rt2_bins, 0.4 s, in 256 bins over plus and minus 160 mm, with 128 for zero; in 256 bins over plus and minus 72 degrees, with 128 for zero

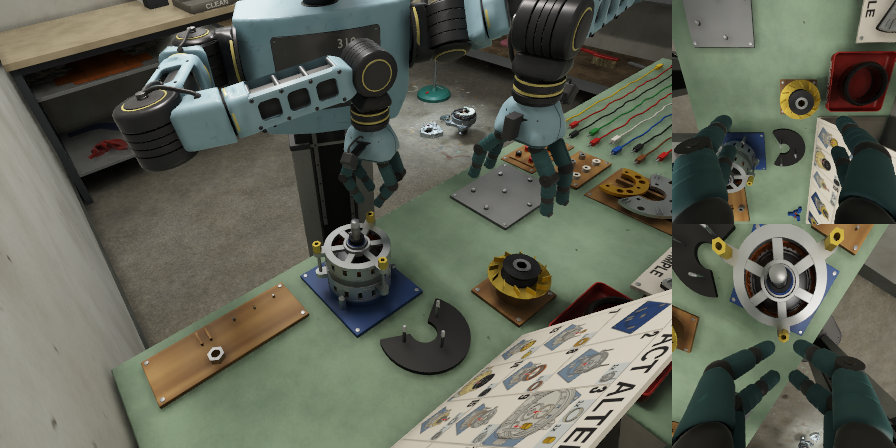R 312 45 155, 0 0 -100, -55 -83 0, 18, tips 18 -17 131, 19 17 131, -19 13 129, -19 -12 129. L 423 241 220, 0 0 -100, 87 49 0, 108, tips 19 62 132, 19 -62 131, -19 -62 131, -19 63 131. Base. Camera 917 -51 611, -76 3 -65, 11 99 -9

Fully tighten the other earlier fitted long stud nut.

0 135 103 143 128 128 195 209 128 128 128 128 128 128 128 129 128 128 126 128 128 128 128 128 128 128 6 128 128 128 128 128 128 128 128 128 128 128 128 128 128 128
